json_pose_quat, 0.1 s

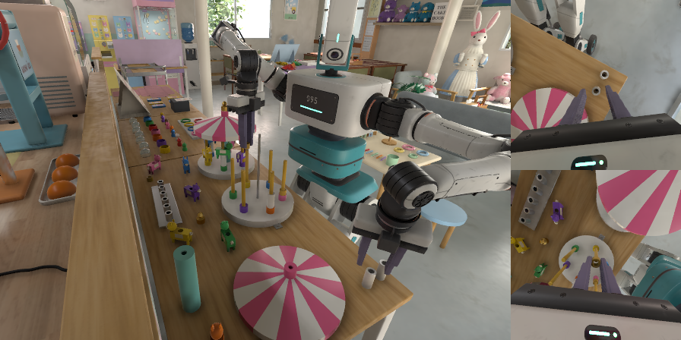R 356 -82 200, 0 0 -100, -97 -24 1, 20. L 348 422 79, -23 -13 -96, -48 88 0, 47. Base. Camera 826 596 549, -53 -70 -48, -81 59 2
{"right": {"position": [0.356, -0.082, 0.200], "rotation": [0.003, 0.786, -0.618, -0.001], "gripper": 0.020}, "left": {"position": [0.348, 0.422, 0.079], "rotation": [0.128, 0.245, -0.960, 0.033], "gripper": 0.047}, "base": [0.000, 0.000, 0.000]}

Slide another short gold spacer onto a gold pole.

{"right": {"position": [0.355, -0.082, 0.191], "gripper": 0.000}, "left": {"position": [0.348, 0.422, 0.072]}}
